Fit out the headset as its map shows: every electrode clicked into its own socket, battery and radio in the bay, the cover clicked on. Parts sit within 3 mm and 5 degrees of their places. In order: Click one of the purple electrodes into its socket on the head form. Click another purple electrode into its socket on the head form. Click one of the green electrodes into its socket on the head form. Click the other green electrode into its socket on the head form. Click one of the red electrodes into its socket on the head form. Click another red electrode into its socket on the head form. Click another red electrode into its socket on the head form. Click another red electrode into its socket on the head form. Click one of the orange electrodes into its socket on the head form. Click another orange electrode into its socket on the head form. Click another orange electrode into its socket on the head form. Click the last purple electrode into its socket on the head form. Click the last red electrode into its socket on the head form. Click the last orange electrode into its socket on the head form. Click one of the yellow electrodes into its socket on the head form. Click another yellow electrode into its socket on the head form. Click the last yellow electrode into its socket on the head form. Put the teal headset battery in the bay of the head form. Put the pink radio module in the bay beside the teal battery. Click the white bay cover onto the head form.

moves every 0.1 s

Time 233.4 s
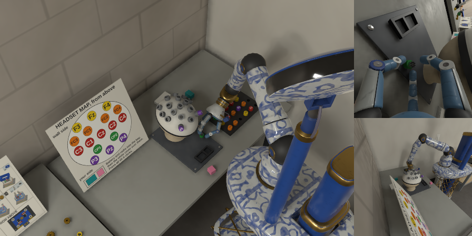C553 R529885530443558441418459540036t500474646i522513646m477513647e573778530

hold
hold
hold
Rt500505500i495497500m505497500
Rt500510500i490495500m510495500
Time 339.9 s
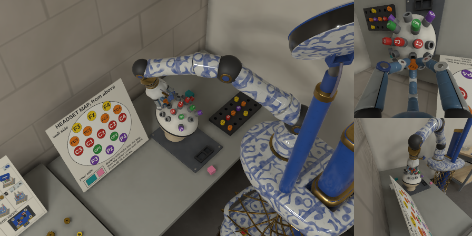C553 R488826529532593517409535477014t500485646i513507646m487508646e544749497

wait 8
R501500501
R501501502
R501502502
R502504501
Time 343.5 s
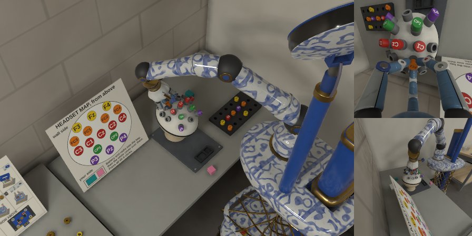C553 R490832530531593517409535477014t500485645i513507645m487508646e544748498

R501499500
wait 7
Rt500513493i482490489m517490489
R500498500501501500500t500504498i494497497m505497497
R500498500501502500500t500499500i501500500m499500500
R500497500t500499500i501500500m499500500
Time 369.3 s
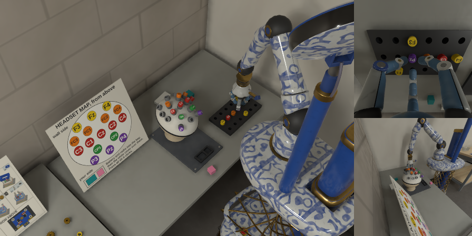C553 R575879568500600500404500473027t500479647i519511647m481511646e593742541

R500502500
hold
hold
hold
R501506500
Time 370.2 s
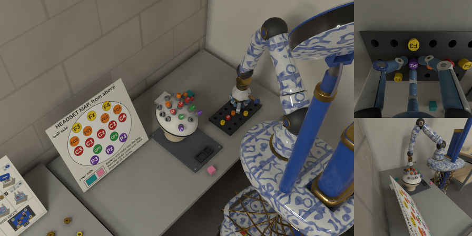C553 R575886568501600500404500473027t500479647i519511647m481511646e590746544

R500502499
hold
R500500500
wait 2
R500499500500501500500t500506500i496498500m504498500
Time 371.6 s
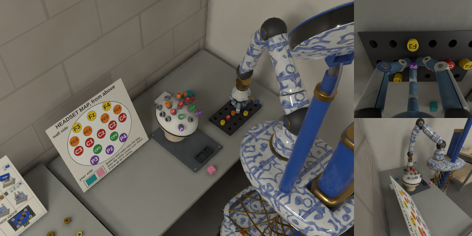C553 R575886568501600500403500474015t500486646i514508646m486508646e590747544

R500494500t500519489i475486482m524486483
R500487500
R500478500
R497470500
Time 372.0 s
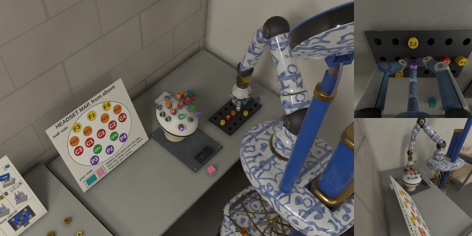C553 R575880568501600500403501474014t500486646i513508646m486508646e592743541

R488467500
R479468500
R473478499499500501500
R473489500499501501500
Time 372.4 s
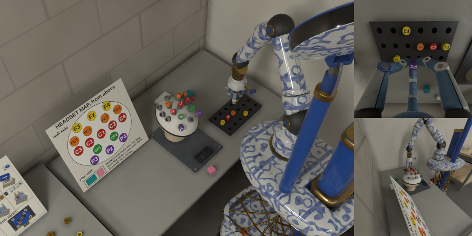C553 R567867568500600500403500474014t500486646i513508646m486508646e592735534

R480495500
R488497500
R495498500
hold
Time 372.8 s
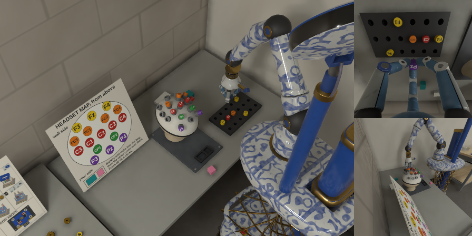C553 R561866568500600499403500475014t500486646i513508646m486508646e589735533

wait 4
R501500500
hold
hold
hold
B499501499
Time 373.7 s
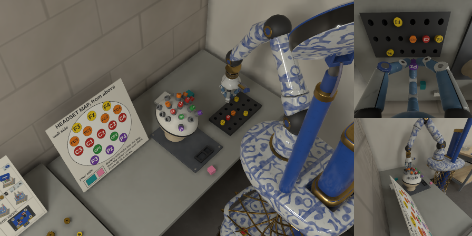C553 R561866568500600499403500475014t500486646i513508646m486508646e589735533

B495505499
B489511500
B483516501
B478521500
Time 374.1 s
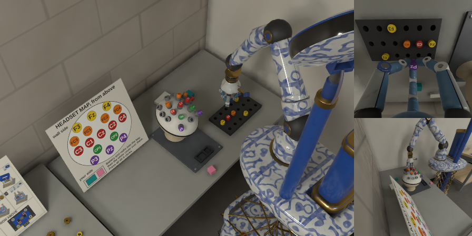C553 R560866560500600499403500475014t500486646i513508646m486508646e589735527

B475525500
B472528500
B469530500
B467532500
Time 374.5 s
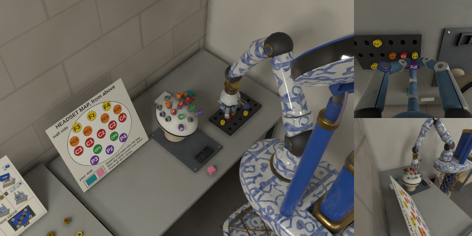C553 R558866542500600499403500475014t500486646i513508646m486508646e587735510

B467532501
B469531500
B471528500
B474525500
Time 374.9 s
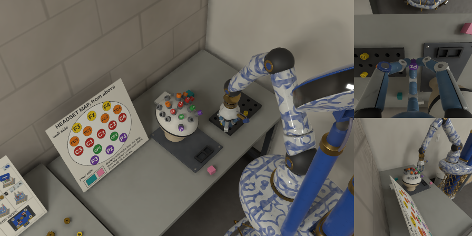C553 R556866524500600499403500475014t500486646i513508646m486508646e584735491

B478522500
B483517500
B489511500
B495505500
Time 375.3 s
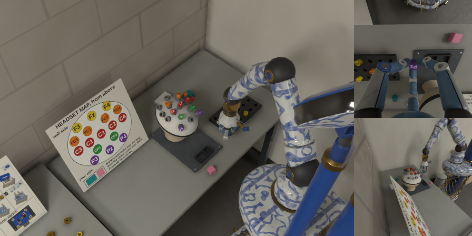C553 R555866515500600500403500475014t500486646i513508646m486508646e583735480

hold
hold
hold
R498494499502500502500
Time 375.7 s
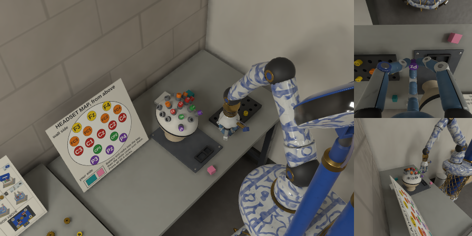C553 R555865514499600500403499475014t500486646i513508646m486508646e583735480

R496489499504500504500
R490483498507500507500
R483478497510500510500
R479476495512500512500t500519490i475485482m525487484
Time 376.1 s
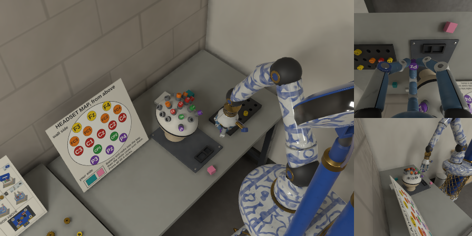C553 R549857514487598513404491474014t500486646i513508646m486508646e585729473

R477476495512499513500
R477477495512499513500
R477477495513500513500
R476477494513500514500
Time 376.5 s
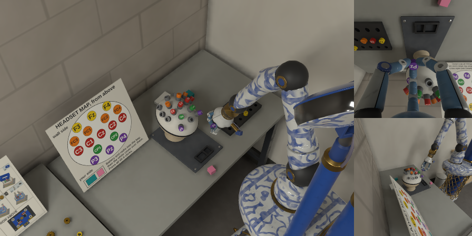C553 R538847512469590531407478471014t500486646i514508646m487508646e586722463

R476478495513500514500
R476479496513500513500
R475481496513499513500
R477486498511499511500
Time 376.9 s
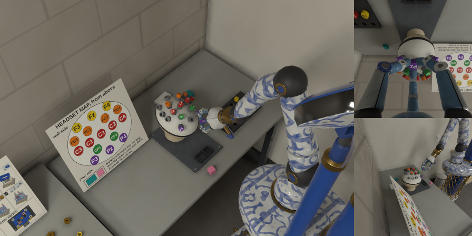C553 R526838511452575547413467464014t500486646i514508646m487508646e584720455

R481492501509500509500
R486499503506500506500
R492503504503500504500
R497503503
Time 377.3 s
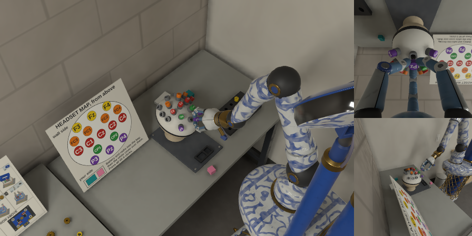C553 R521837513447567552415463462014t500486646i514508646m487508646e579721456

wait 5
R500500500
hold
hold
hold
hold
R499500499
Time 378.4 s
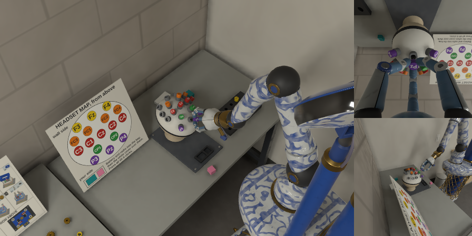C553 R521837513447567552416462462014t500486646i514508646m487508646e579722457

hold
hold
Ri474486481m523486483
hold
hold
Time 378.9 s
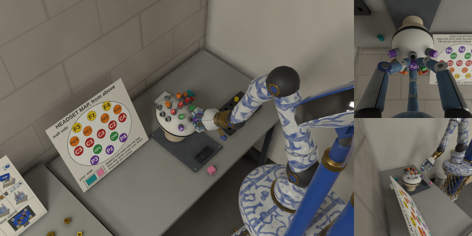C553 R521837512447567552416462462014t500486646i514508646m487508645e579722457

R500501501
R500502502
R500502503
R498503503
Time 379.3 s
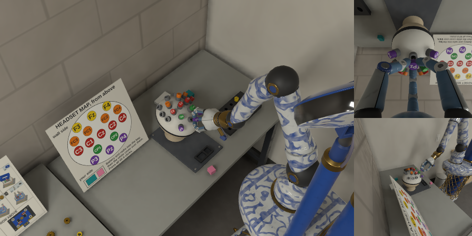C553 R521838513447567552416462462014t500486646i513508646m486508645e578722458

R497503503
R497503503
R498503502
R498504502
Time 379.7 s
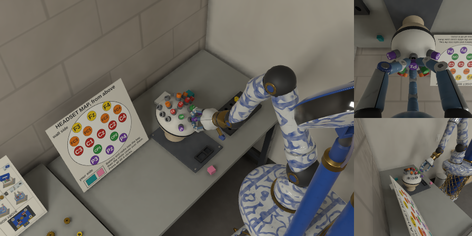C553 R519840514447567552416462462014t500486646i513508646m486508645e577724459

R497503503
R497503503
R497503503
R497504503
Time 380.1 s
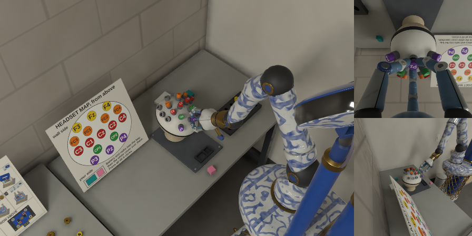C553 R518841515447567552416462462014t500486646i514508646m486508645e575725461

R497503503
R497503503
R496505504
R495506505i475486482m524487485
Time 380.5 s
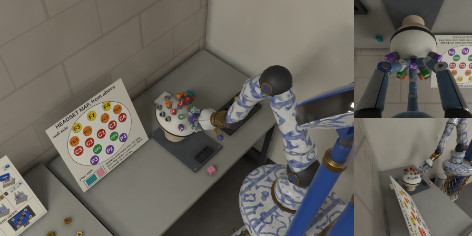C553 R518842516447567552416462462014t500486646i513508645m486507645e575726462

R494507505
R499501501t500520489i476486484m524486484
hold
hold
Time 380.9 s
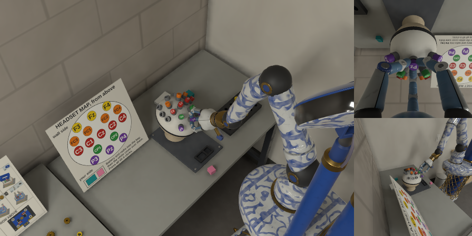C553 R518842516447567552416462462014t500486646i514508645m486508645e575726461

hold
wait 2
R499500501
R500499500
hold
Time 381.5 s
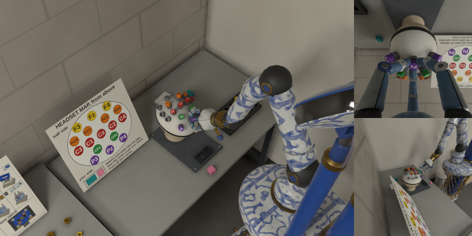C553 R518842516447567552416462462014t500486646i514508646m486508645e575726461

hold
Rt500510495i487492493m513493493
R500499500500501500500t500501500i499500500m501500500
R500499500499501501500t500499500i501500500m499500500
R500499499499501501500t500499500i501501500m499501500
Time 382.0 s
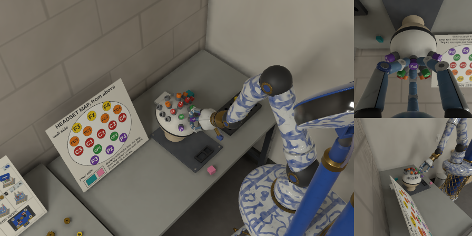C553 R518842516447567552415461463018t500484647i516509646m485509646e575725461

R504495496t500499499i501501499m499501499
R509491493t500498499i501501499m498501499
R516490496496500496500t500497499i502501499
R523494502492500492500t500496500i501501500m498501500
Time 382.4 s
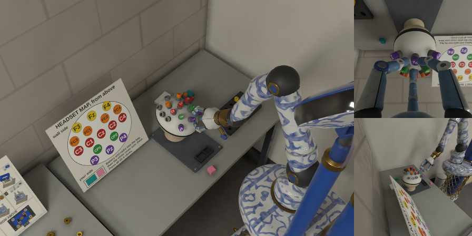C553 R523838514450571549414463465023t500481646i517510645m483510645e579722458

R530504513490499490500i501501501m498501501
R535515523489499488500t500498501i501501501
R534523530488500487500
R531527532488500488500
